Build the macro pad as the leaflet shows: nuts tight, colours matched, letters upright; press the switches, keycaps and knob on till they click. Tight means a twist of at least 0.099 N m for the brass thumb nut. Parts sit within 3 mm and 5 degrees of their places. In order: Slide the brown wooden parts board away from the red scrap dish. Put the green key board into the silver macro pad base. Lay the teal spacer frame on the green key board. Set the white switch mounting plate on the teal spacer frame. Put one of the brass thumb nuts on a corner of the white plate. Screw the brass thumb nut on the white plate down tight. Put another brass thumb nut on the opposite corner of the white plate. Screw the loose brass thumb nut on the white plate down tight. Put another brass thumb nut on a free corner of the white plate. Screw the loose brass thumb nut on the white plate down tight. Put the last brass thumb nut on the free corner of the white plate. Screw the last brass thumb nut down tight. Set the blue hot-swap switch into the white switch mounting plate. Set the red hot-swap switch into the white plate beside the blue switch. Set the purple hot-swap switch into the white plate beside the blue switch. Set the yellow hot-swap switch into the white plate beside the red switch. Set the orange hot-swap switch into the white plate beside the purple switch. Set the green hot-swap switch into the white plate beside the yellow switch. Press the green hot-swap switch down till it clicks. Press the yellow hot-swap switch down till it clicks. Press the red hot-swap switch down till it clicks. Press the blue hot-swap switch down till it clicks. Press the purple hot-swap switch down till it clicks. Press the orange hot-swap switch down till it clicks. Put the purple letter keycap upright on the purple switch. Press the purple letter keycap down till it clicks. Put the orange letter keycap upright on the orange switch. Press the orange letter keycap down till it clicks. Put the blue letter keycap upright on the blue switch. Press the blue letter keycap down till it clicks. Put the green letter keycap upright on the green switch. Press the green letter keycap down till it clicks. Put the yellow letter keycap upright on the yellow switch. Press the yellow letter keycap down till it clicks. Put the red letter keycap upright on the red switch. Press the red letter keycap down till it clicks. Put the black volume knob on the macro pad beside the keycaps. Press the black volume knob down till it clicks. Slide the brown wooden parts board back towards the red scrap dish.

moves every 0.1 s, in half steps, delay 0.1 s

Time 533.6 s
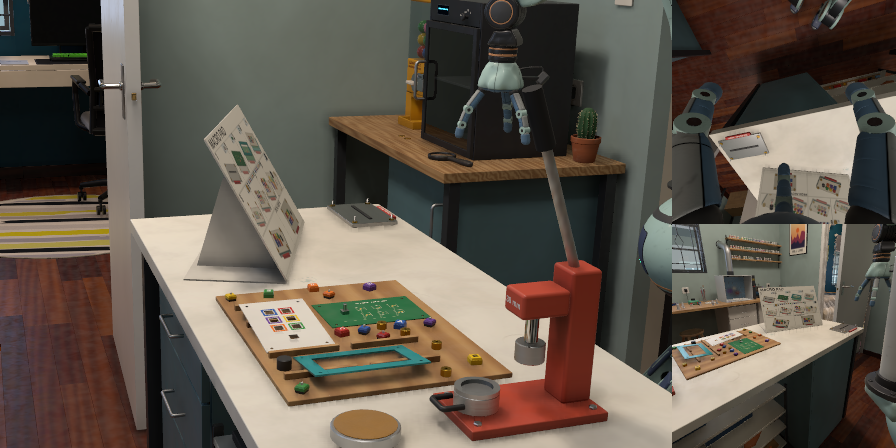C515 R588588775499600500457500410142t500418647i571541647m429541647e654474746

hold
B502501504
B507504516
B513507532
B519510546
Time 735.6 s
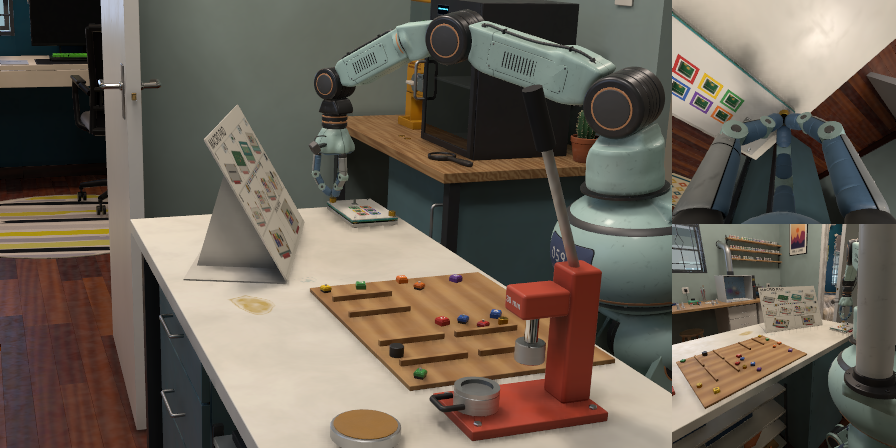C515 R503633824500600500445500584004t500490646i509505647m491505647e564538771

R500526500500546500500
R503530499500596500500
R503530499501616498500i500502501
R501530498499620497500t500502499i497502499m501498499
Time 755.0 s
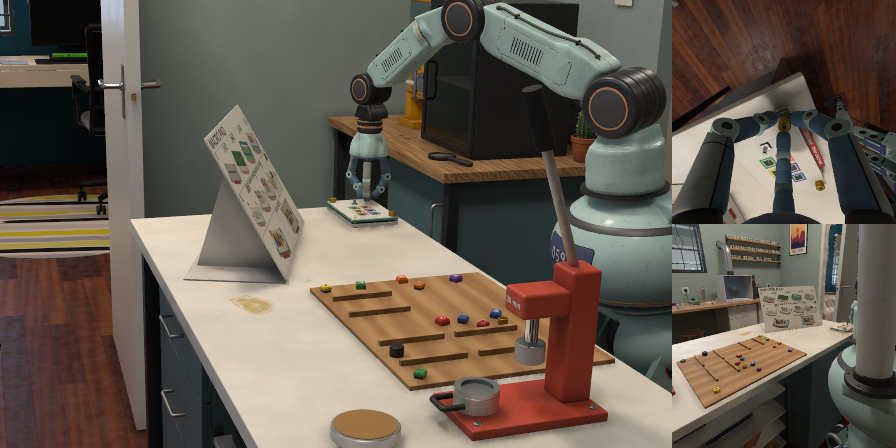C515 R523636831500600500580500440019t500482646i515509646m484509646e572527775

R500472500500472500500
R500482500500426500500
R500492500498394499500t500504500i496497500m503498500
R502498501498382499500
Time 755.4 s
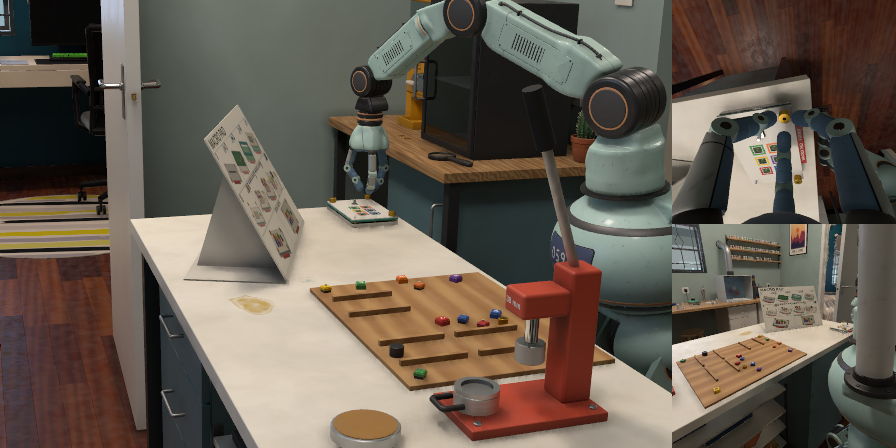C515 R523632831500600500596500473021t500482646i516509647m484509646e573525774

R500500500500380500500m503498500
R500500500500382500500t500504501i495498500m504498501
R500500500500382500500i496498500
R500500500499378502500t500504500m504498500
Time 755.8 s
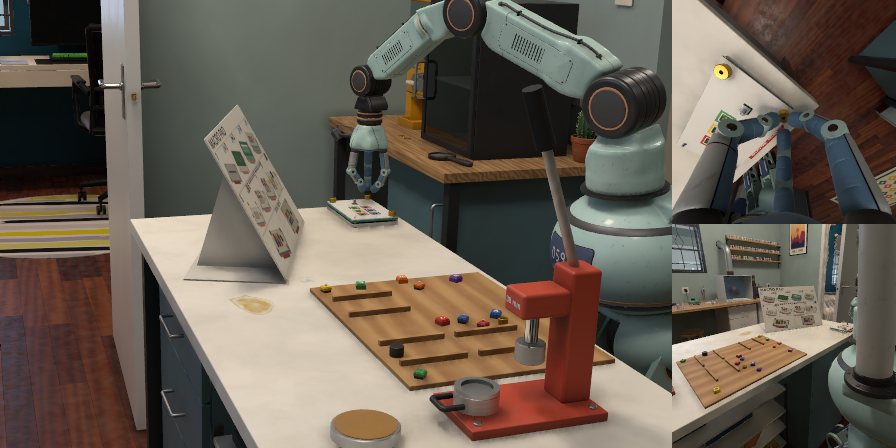C515 R523631831500600500582500557010t500487647i511506647m488507647e573525774

R500500500499378502500t500506497i492495496m508495496
R500500500498380499500t500501500i499500500m502499500
R500502500498380499500
R500502500500382500500t500499501i502501501m499501501
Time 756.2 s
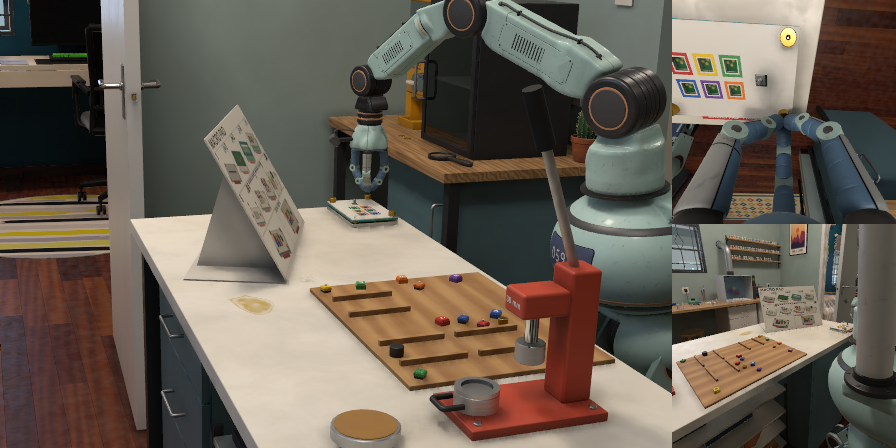C515 R523631831500600500505500600002t500490646i507504646m492504646e573525774

R500500500499378502500
R500500500499380502500
R500500500500380500500
R500500500500382500500
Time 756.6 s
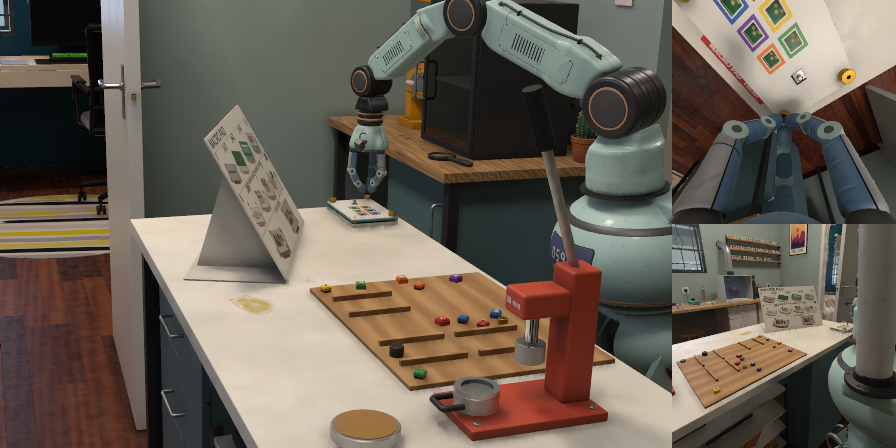C515 R523632831499600500425500566004t500490647i508505647m492505647e573525774

R500500500498380499500
R500502500498382499500
R500502500500382500500
R500500500500380500500
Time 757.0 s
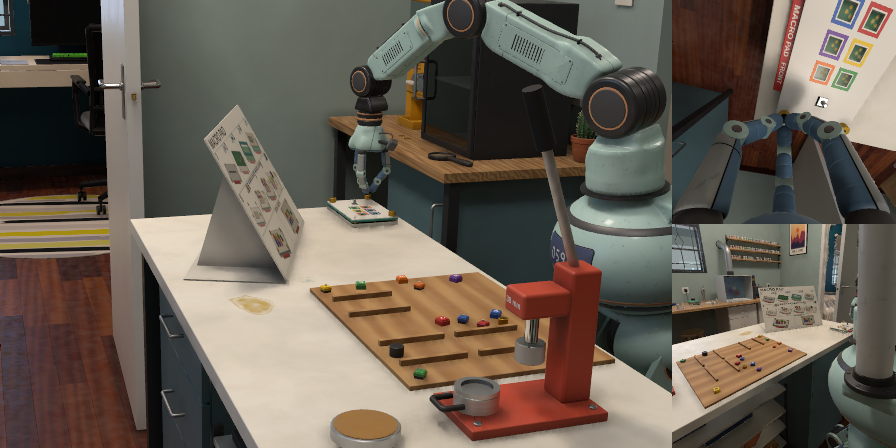C515 R523632831500600500402500483004t500490647i509505647m492505647e573525774

R500500500500380500500
R500500500499380502500
R500500500499382502500
R500500500500380500500
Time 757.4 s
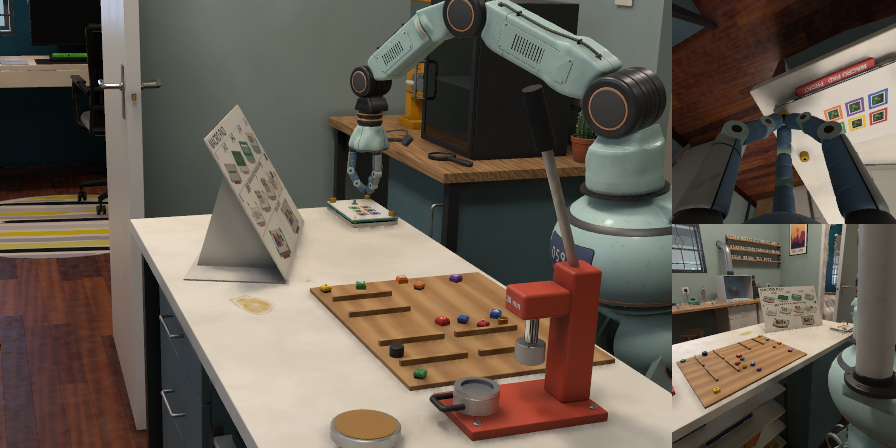C515 R523632831500600500452500412004t500490647i509505647m492505647e573525774

R500500500500378500500
R500500500500380500500
R500500500500408500500
R500500500500454500500
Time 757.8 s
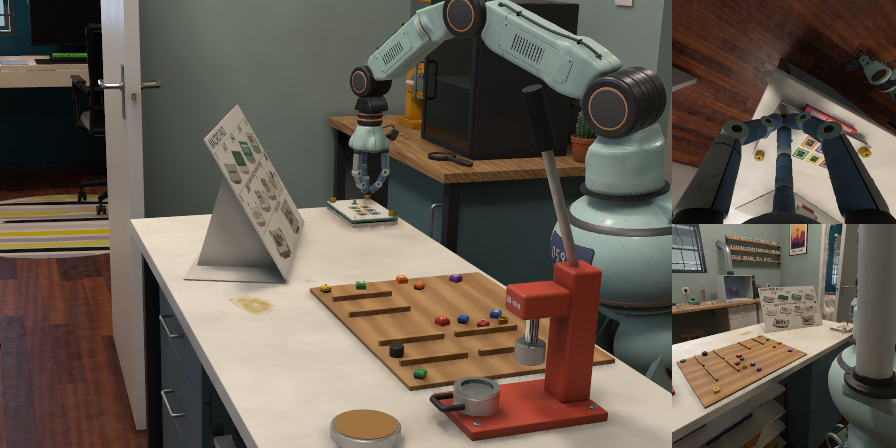C515 R523632831500600500537500407004t500490647i509505647m492505647e573525774

R500500500500490500500
hold
hold
R500512500
R500522500500508500500
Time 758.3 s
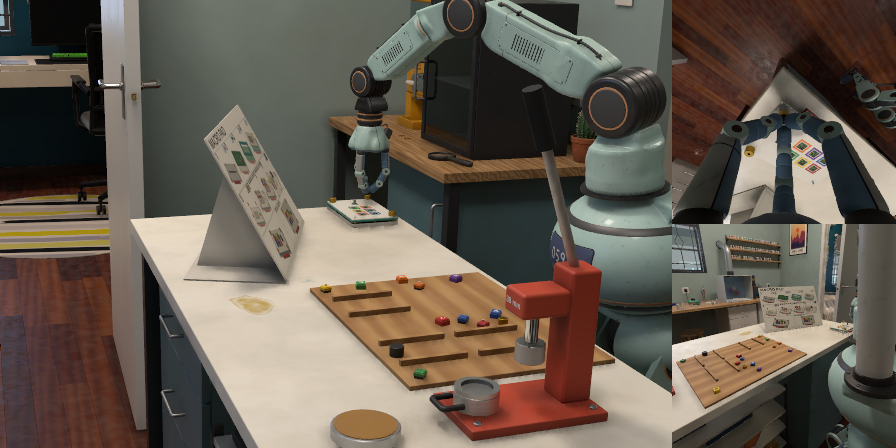C515 R523632831500600500547500412004t500490647i509505647m492505647e573525774

R500518500500550500500
R500512500500594500500
R499512502500616500500
R500512500501622498500m499499501
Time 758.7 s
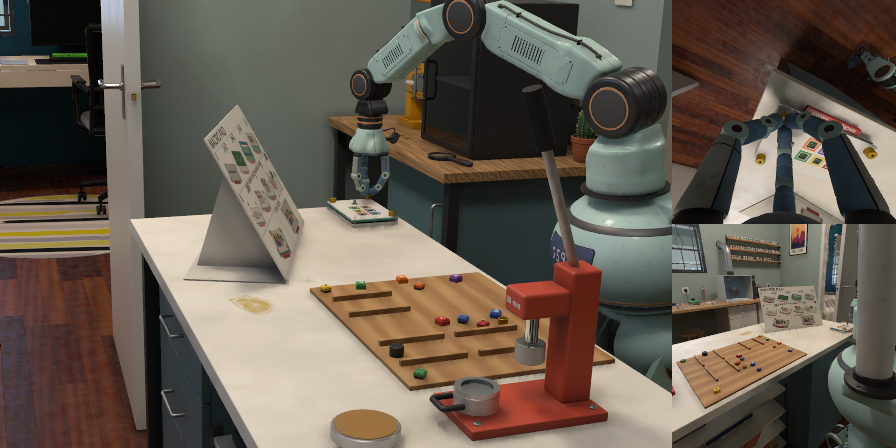C515 R523634831500600500514500401004t500490647i509504646m492505646e573526775

R500512500501622498500i499501501
R500512500500622500500i499502501m498499501
R502512501500622500500
R502512501500622500500
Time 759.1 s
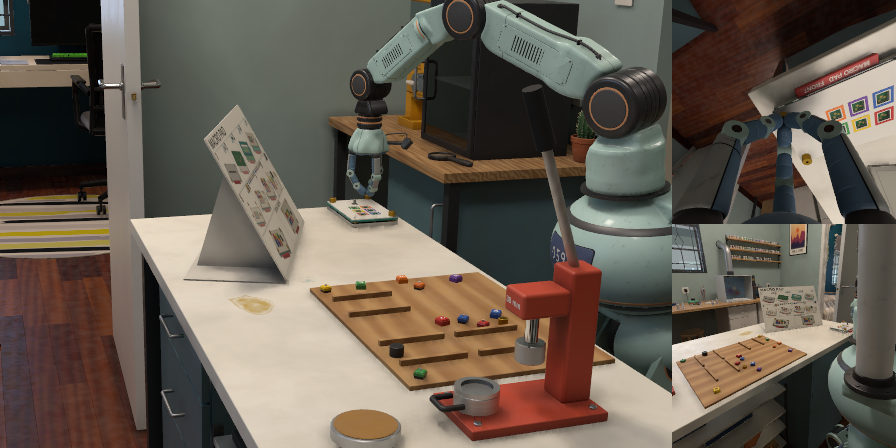C515 R523634831500600500431500427004t500490647i509504646m492505646e573526775

R502512501500620500500i499503501
R502512501498620499500
R502512501498620499500
R500512500501624498500
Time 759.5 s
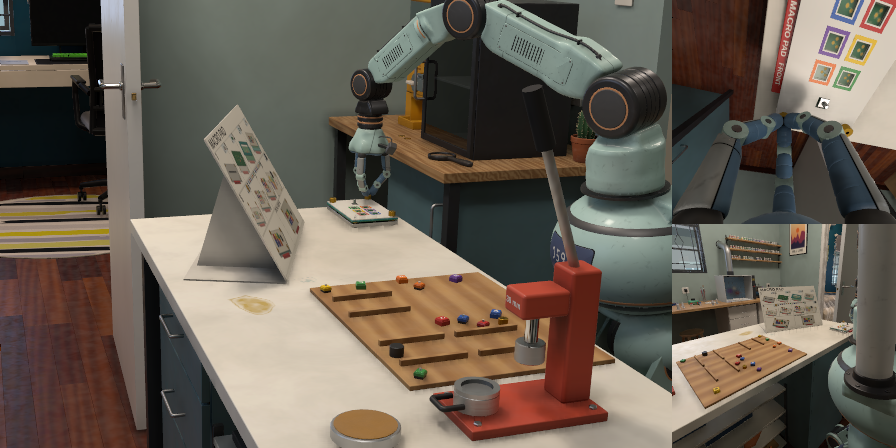C515 R523634831499600500400499508004t500490647i509504646m492505646e573526775

R500512500501622498500i499503501
R502512501500622500500m498500502
R502512501500622500500t500501500i499504501
R502512501498620499500
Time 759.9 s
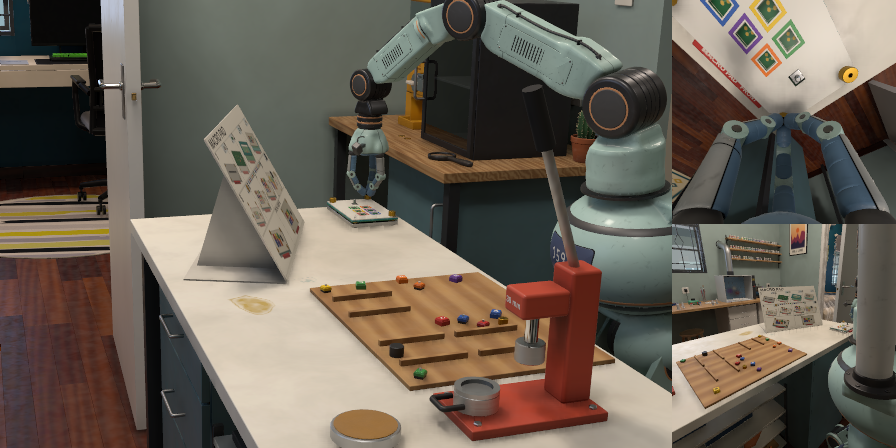C515 R523634831499600500445499584003t500490647i508504646m491504646e573526775

R500512500498622499500
R501512498500624500500i500502500
R499512497500620500500i501501500
R498512499500622500500i501500500
